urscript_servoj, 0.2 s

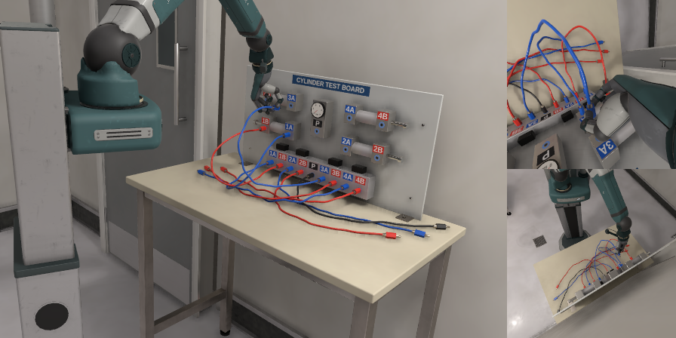R joints -32 45 83 31 -105, 626 309 1108, 67 -27 -70, -39 66 -64, 3, tips 18 34 107, 19 59 109, 6 45 62. Torso joints 824. Base. Camera -115 -1030 1396, 43 85 -31, 90 -43 5
servoj([-0.5559, 0.7837, 1.4559, 0.5471, -1.8304])
rq_move(247)
set_thumb([0.018, 0.034, 0.107])
set_index([0.019, 0.059, 0.109])
set_middle([0.006, 0.045, 0.062])
set_torso([0.824])
set_base([0.000, 0.000, 0.0000])

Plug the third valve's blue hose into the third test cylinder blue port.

servoj([-0.5469, 0.8614, 1.2962, 0.6287, -1.8439])
rq_move(255)
set_thumb([0.020, 0.057, 0.091])
set_index([0.023, 0.036, 0.091])
set_middle([0.006, 0.045, 0.063])
set_base([0.000, 0.000, -0.0003])
